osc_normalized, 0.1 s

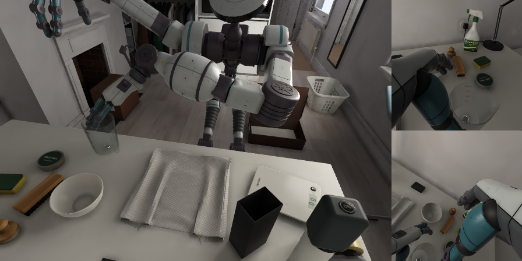R 630 -438 487, 0 0 -100, 100 0 0, 119, tips 21 -14 152, 30 130 154, 6 130 155. L 615 -420 189, -6 -56 -82, -99 10 0, 119, tips 22 28 144, 30 -144 145, 6 -144 146. Camera 1198 28 613, -78 -15 -61, -20 98 1

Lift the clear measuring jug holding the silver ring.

[0.000, 0.000, 0.000, 0.000, 0.000, 0.000, -1.00, 0.000, 0.000, 0.000, 0.000, 0.000, 0.000, 0.000, 0.000, 0.000, 0.004, -0.029, -0.040, -0.001, 0.000, -0.013, -1.00, 0.000, 0.000, 0.000, 0.000, 0.000, 0.000, 0.000, 0.000, 0.000]
